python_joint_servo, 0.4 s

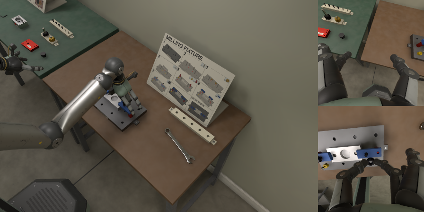R joints 31 -2 -4 77 -4 -103 99, 646 -192 133, 8 -2 -100, 0 -100 2, 13, tips 0 -17 145, 23 85 141, 0 14 147, -23 84 142. L joints 10 62 -71 135 63 -63 122, 454 287 173, 75 14 -64, 20 -98 1, 97, tips 0 58 145, 23 -99 133, 0 -56 147, -23 -102 129. Torso joints 935. Base. Camera 199 -859 1158, 42 41 -81, 70 -71 0
right.servo_j([0.536, -0.033, -0.069, 1.341, -0.077, -1.798, 1.723])
right.gripper.move(0.013)
right.move_thumb(0.000, -0.017, 0.145)
right.move_index(0.023, 0.085, 0.141)
right.move_middle(0.000, 0.014, 0.147)
right.move_ring(-0.023, 0.084, 0.142)
left.servo_j([0.176, 1.082, -1.233, 2.357, 1.092, -1.106, 2.126])
left.gripper.move(0.097)
left.move_thumb(0.000, 0.058, 0.145)
left.move_index(0.023, -0.099, 0.133)
left.move_middle(0.000, -0.056, 0.147)
left.move_ring(-0.023, -0.102, 0.129)
torso.move(0.935)
base.move(0.000, 0.000, 0.000)

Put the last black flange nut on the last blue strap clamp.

right.servo_j([0.608, -0.058, -0.071, 1.185, -0.065, -1.797, 1.719])
right.gripper.move(0.000)
right.move_thumb(0.000, -0.013, 0.143)
right.move_index(0.023, 0.085, 0.142)
right.move_middle(0.000, 0.006, 0.144)
right.move_ring(-0.023, 0.085, 0.141)
left.servo_j([0.175, 1.082, -1.234, 2.358, 1.095, -1.105, 2.123])
left.move_index(0.023, -0.103, 0.129)
left.move_ring(-0.023, -0.102, 0.130)
